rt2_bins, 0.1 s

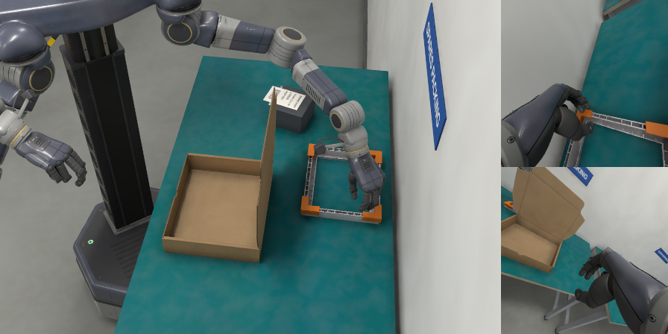R 374 -220 283, 20 17 -97, 74 62 26, 27, tips 15 26 124, 23 67 125, 6 68 125, -10 40 66, -21 39 60. L 634 437 72, 0 0 -100, -100 -1 0, 26, tips 15 -26 124, 24 -67 126, 6 -67 126, -10 -40 66, -21 -39 60. Base. Camera 1366 -324 1295, -59 34 -73, 50 86 0

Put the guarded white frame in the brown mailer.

0 128 128 128 128 128 128 185 128 128 128 128 128 128 128 128 128 128 128 128 128 128 128 127 125 128 128 128 115 186 128 128 128 128 128 128 128 128 128 128 128 128 128 128 128 128 128 128
